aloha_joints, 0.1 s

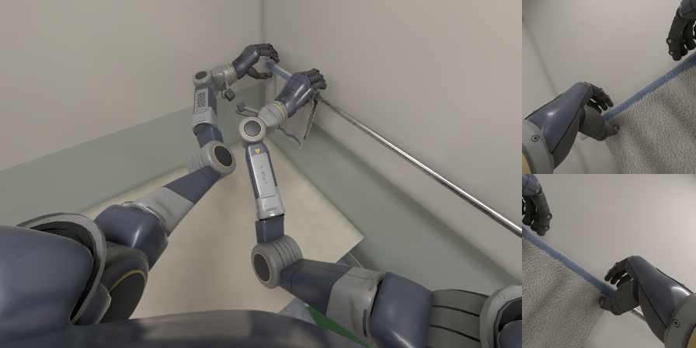R joints -60 50 35 73 -119 -60 66, 621 -55 1247, 69 -59 -42, 34 -24 91, 35, tips 15 22 124, 21 71 125, 4 73 125, -13 70 121, -28 73 109. L joints -5 71 43 33 61 -72 -89, 762 72 1246, 53 -74 -42, -21 36 -91, 34, tips 15 -23 124, 21 -72 125, 4 -73 125, -13 -71 122, -28 -73 110. Torso joints 674. Base. Head 9 54. Camera 107 12 1525, 57 9 -81, 15 -99 0
[-0.082, 1.243, 0.743, 0.577, 1.063, -1.257, -1.562, 0.36, 0.015, -0.023, 0.124, 0.021, -0.072, 0.125, 0.004, -0.073, 0.125, -0.013, -0.071, 0.122, -0.028, -0.073, 0.110, -1.051, 0.876, 0.603, 1.279, -2.083, -1.053, 1.157, 0.36, 0.015, 0.022, 0.124, 0.021, 0.071, 0.125, 0.004, 0.073, 0.125, -0.013, 0.070, 0.121, -0.028, 0.073, 0.109, 0.674, 0.000, 0.000, 0.000, 0.149, 0.949]

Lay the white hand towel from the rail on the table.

[-0.082, 1.243, 0.743, 0.578, 1.063, -1.257, -1.562, 0.29, 0.015, -0.027, 0.124, 0.021, -0.070, 0.125, 0.004, -0.071, 0.125, -0.013, -0.068, 0.122, -0.028, -0.070, 0.110, -1.051, 0.876, 0.604, 1.279, -2.083, -1.053, 1.157, 0.28, 0.016, 0.027, 0.123, 0.021, 0.069, 0.125, 0.004, 0.072, 0.125, -0.013, 0.068, 0.121, -0.028, 0.069, 0.109, 0.674, 0.000, 0.000, 0.000, 0.149, 0.949]
